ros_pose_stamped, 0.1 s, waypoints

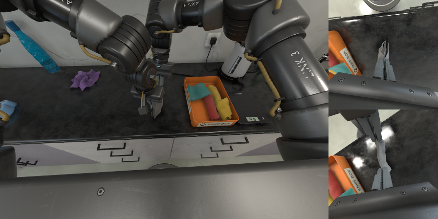R 515 -1 132, -32 9 -94, 31 95 -2, 4. L 423 32 130, 23 -9 -97, 32 95 -1, 5. Base. Head -3 56. Camera 121 -4 521, 56 -3 -83, -5 -100 0
right_pose: {position: {x: 0.5148, y: -0.0009, z: 0.1317}, orientation: {x: -0.157, y: -0.973, z: -0.017, w: 0.168}}
right_gripper: {position: 0.0035}
left_pose: {position: {x: 0.4225, y: 0.0315, z: 0.1302}, orientation: {x: 0.161, y: 0.979, z: -0.027, w: 0.122}}
left_gripper: {position: 0.0053}
base: {forward: 0.0000, left: 0.0000, turn_left: 0.000}
head: {pan: -0.054, tilt: 0.979}

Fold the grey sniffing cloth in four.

right_pose: {position: {x: 0.5135, y: -0.0014, z: 0.1340}, orientation: {x: -0.171, y: -0.970, z: -0.018, w: 0.171}}
right_gripper: {position: 0.0007}
left_pose: {position: {x: 0.4220, y: 0.0326, z: 0.1331}, orientation: {x: 0.173, y: 0.977, z: -0.030, w: 0.118}}
left_gripper: {position: 0.0064}
head: {pan: -0.058, tilt: 0.978}
